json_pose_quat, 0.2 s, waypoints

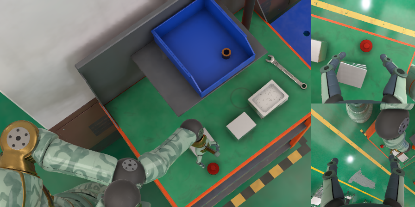R 355 48 484, 0 0 -100, 0 100 0, 83, tips 0 -50 96, 0 49 97. L 495 265 88, 35 -20 -92, -53 -85 -1, 59, tips 0 35 96, 0 -35 97. Camera 511 -27 1460, -15 31 -94, 98 16 -10
{"right": {"position": [0.355, 0.048, 0.484], "rotation": [0.001, 0.000, -1.000, 0.001], "gripper": 0.083, "thumb": [0.000, -0.050, 0.096], "index": [0.000, 0.049, 0.097]}, "left": {"position": [0.495, 0.265, 0.088], "rotation": [0.052, 0.941, -0.270, 0.198], "gripper": 0.059, "thumb": [0.000, 0.035, 0.096], "index": [0.000, -0.035, 0.097]}}

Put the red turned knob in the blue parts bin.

{"right": {"rotation": [0.000, 0.000, -1.000, 0.001]}, "left": {"position": [0.489, 0.254, 0.075], "rotation": [0.056, 0.939, -0.280, 0.191]}}
